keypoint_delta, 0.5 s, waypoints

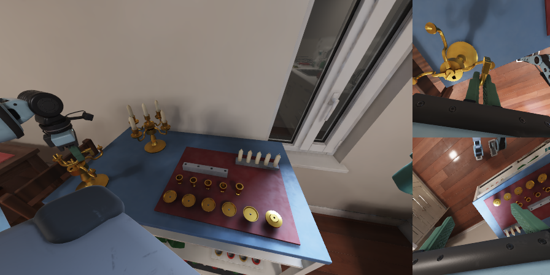R 251 111 53, 0 100 0, -86 0 50, 110. L -474 364 374, 0 100 -1, 68 0 -74, 9. Base. Head 30 36. Camera 590, 0 59 81, 100 0 0

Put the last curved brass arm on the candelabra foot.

R500500500 L414502482499501514501501488
